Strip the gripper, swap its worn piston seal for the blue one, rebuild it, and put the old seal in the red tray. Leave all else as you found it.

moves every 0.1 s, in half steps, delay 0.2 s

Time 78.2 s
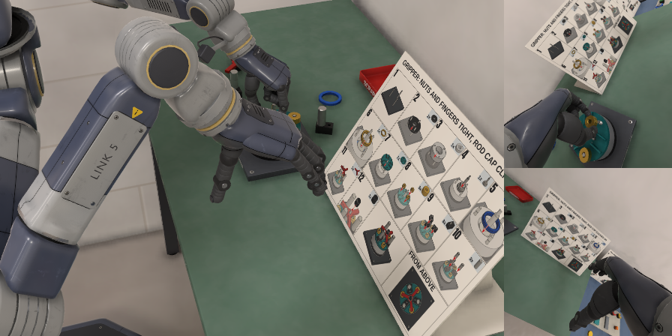C540 R503635406500600500596500528096t515488623i521606624m504606625r487607622l472604602e436635358 L506686520500600500406500533010t516470625i516434625m506456563r490459557l478459551e424647581

L490508601498516501500e446490532
L490528599498516501500e448502519
L491538596500516500500e455508511
L491542596502516499500e464508506
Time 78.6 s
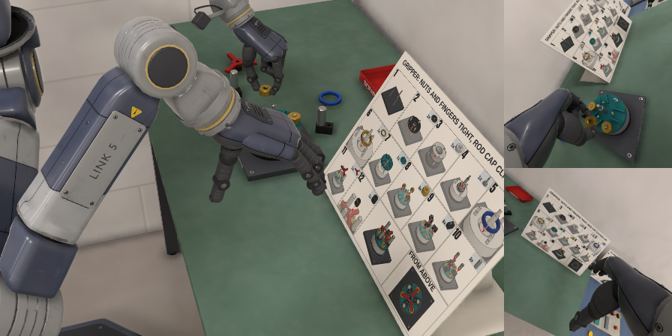C540 R503635406500600500596500528096t515488623i521606624m504606625r487607622l472604602e436635358 L504684540500600500410500544010t516470625i516434625m506455563r490457556l478458551e415642589

L491542596502516499500e471510503
L491540596500516500500e483510498
L491540596500518500500e493506498
L491542596502518499500e503502497
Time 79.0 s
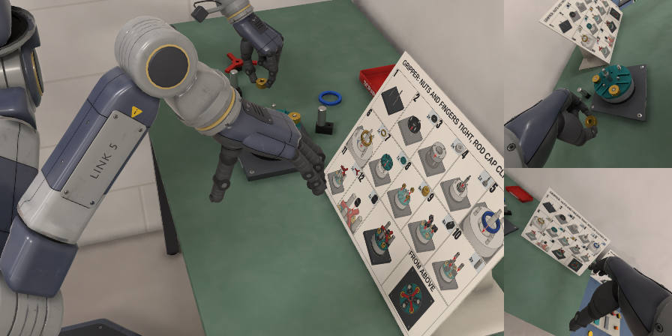C540 R503635406500600500596500528096t515488623i521606624m504606625r487607622l472604602e436635358 L502693561500600500416500554010t516470625i516434625m506455563r490457556l478458550e406644590

L491542596502516499500
L490540591503516500500
L493540573503514500500
L495538551500510500500
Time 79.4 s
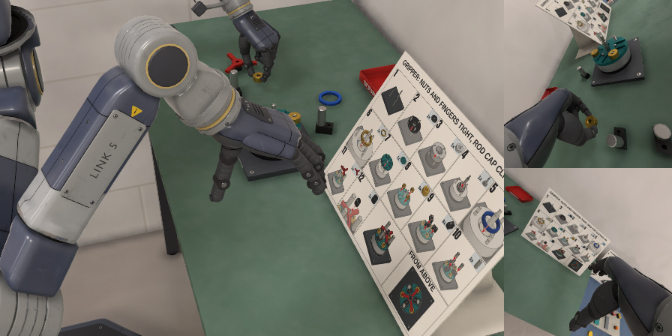C540 R503634406500600500596500528096t515488623i521606624m504606625r487607622l472604602e436635358 L500703582500600500423500564010t516470625i516434625m506455563r490457556l478458550e406645590

L496530527
L496520508
L497512500
L497508500t501491498i501509498
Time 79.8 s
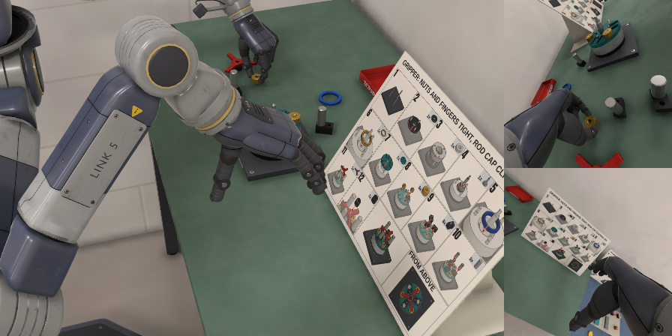C540 R503634406500600500596500528096t515488623i521606624m504606625r487607622l472604602e436635358 L500710591500600499427500569010t516470625i516434625m506455563r490457556l478458550e411646588

L499504498t500497499i500503499
Lt500501500i500499500
Lt500502500i500498500
Lt500503500i500496500
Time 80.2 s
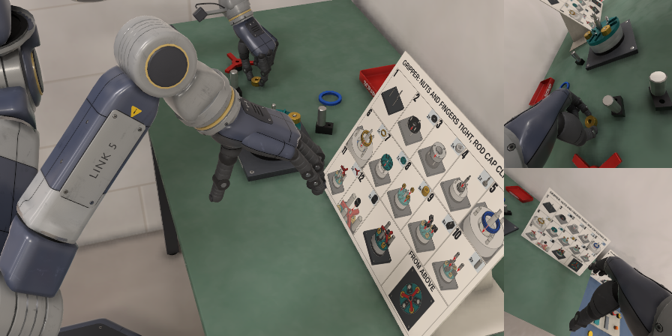C540 R503634406500600500596500528096t515488623i521606624m504606625r487607622l472604602e436635358 L499712591500600500427500569011t516471625i516434625m506455563r490457556l478458550e412647587

Lt500504500i500496500
Lt500506500i500496500m500501505r500502504l500502504
Li500498500m500500506r500501503l500501503
Lm500500506r500502507l501502506
Lm500500506r500500504l501501502
